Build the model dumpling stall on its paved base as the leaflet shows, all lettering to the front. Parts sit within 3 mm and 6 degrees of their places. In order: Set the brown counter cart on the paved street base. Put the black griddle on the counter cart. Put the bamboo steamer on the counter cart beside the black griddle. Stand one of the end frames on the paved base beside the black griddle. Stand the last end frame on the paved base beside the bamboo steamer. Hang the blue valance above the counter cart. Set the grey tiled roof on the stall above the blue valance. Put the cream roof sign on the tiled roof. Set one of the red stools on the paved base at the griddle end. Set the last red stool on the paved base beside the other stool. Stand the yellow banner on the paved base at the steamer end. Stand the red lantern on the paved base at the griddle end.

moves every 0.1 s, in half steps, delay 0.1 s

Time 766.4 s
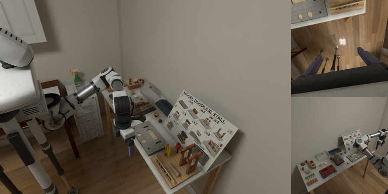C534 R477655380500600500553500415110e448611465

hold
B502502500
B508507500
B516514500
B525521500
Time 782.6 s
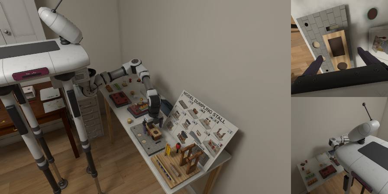C534 R512700451500600500588500548110e483625535

R493450547500494500500
R489452577500492500500
R486456600500488500500
R485458611500488500500
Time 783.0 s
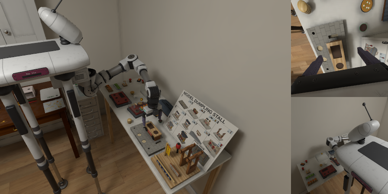C534 R511690462500600500585500552110e477619543

R483460614500488500500
R483464614500488500500
R483468614502486501500
R484474616502486501500
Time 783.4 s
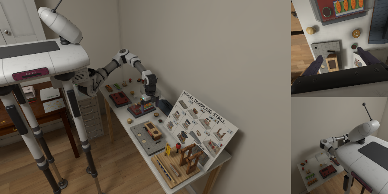C534 R508682485501600499581500559110e460615559

R482478616500486502500
R482482618500488500500
R482488618500488500500
R482492618500486500500
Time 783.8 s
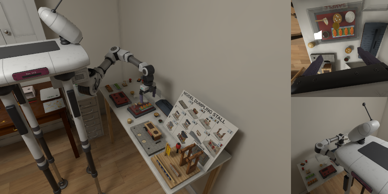C534 R504678508501600500575500566110e442614571

R482496618500486502500
R483498620502486501500
R483500620502486501500
R483500620500486500500
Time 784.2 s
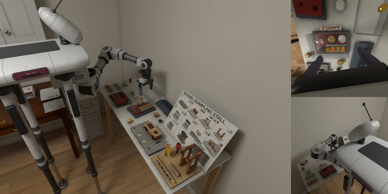C534 R501677532500600500568500573110e425616578

R483502620500488500500
R483504620502488500500
R482504618502486500500
R482506618500486500500
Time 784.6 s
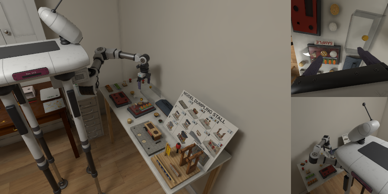C534 R498677556500600500561500579110e412619581

R482508618500486500500
R482510618502486501500
R482510618502486501500
R482514616500488500500
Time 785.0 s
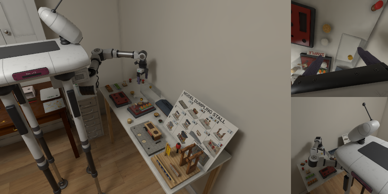C534 R495679580500600500553500585110e404622582

R482520618500488500500
R484524617502488500500
R483528614502486500500
R483534612502486500500
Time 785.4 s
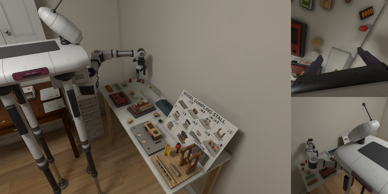C534 R491683603500600500546500589110e403626583

R483538612502488500500
R487542611502488500500
R486544609500488500500
R487546604500488500500
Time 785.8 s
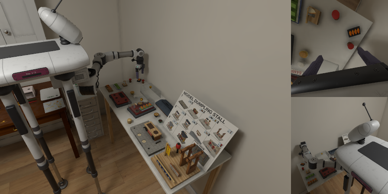C534 R488690626500600500537500593110e407631584

R487550594502490501500
R491554570502492501500
R497554546
R502546522502498500500
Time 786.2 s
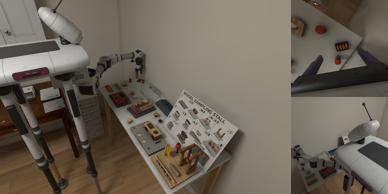C534 R485700643499600499531501595110e416639584

R502530508
R500514502
hold
hold
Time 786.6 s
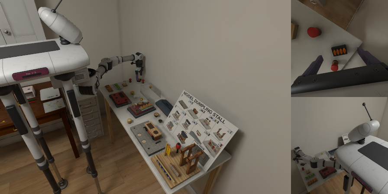C534 R485706645500600500531500595110e419642584

R501500498
hold
hold
hold
R502516500
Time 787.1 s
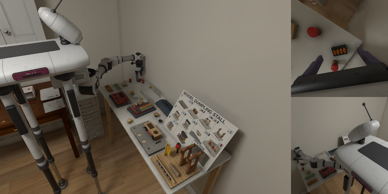C534 R485706645500600500531500595110e419642584

R502532500
R502540500500498498500
R500532500
R500518500
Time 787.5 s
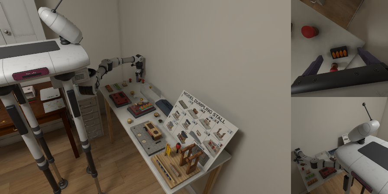C534 R486712645500600500530500595110e419645584

hold
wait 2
R500500498500500500460
R500500498500500500460
R500500500500500500460
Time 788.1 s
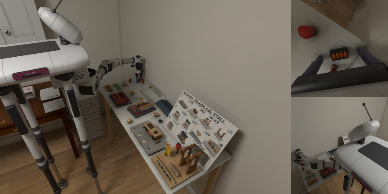C534 R486713644501600500530500595110e419646584

hold
hold
R500500500500500500460
R500500500500500500460
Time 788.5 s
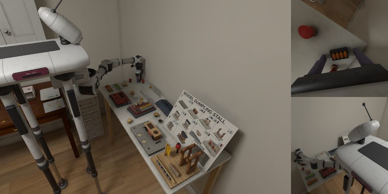C534 R486713644501600500530500595080e419646584

R500500500500500500460
R500500500500500500460
R500500500500500500460
R500500500500500500490
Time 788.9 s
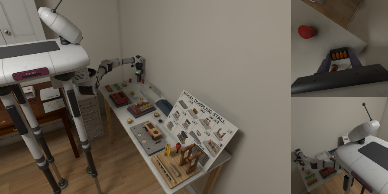C534 R486713644501600500530500595051e419646584

R500500500500500500490
R500494500500500500490
R500482500
R500466500
R500450498500502500500
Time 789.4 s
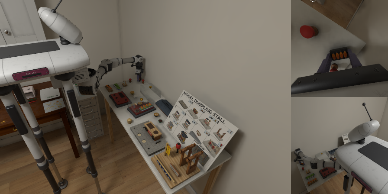C534 R486711644501600500530500595051e419645584

R501442481500508500500
R506440449500518500500
R510442419500528500500
R514444401500534500500
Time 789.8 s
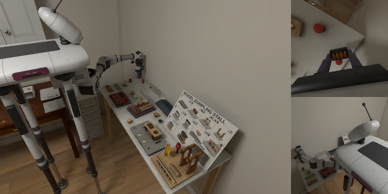C534 R486700638501600501538499593051e415639584

R515450395498538500500
R514452393498538500500
R514454391498540500500
R515456389498540500500
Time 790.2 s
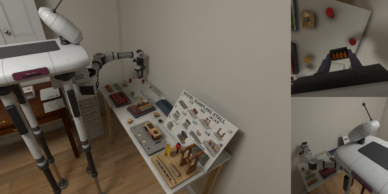C534 R489690617501600501560499580051e405632584

R515462389498540500500
R517468386498540500500e493488498
R516474384498540500500
R516478384498542500500
